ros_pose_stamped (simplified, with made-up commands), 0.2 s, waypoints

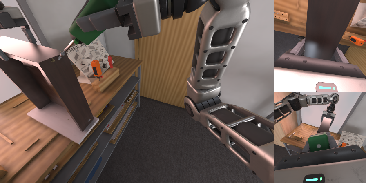R 362 51 517, 30 93 -22, 89 -19 42, 42. L 536 363 399, 3 3 -100, 88 -48 1, 87. Base. Camera 124 -8 538, 75 -8 -66, -10 -99 0
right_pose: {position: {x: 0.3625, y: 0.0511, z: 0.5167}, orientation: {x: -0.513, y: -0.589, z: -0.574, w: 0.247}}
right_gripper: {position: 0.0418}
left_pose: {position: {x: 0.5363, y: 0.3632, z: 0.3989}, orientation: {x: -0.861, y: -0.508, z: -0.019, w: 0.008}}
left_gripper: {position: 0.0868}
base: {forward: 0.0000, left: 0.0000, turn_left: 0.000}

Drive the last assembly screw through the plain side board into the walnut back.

right_pose: {position: {x: 0.3536, y: 0.0538, z: 0.5014}, orientation: {x: -0.486, y: -0.568, z: -0.613, w: 0.254}}
right_gripper: {position: 0.0317}
left_pose: {position: {x: 0.5359, y: 0.3631, z: 0.3997}, orientation: {x: -0.861, y: -0.508, z: -0.020, w: 0.008}}
left_gripper: {position: 0.0662}
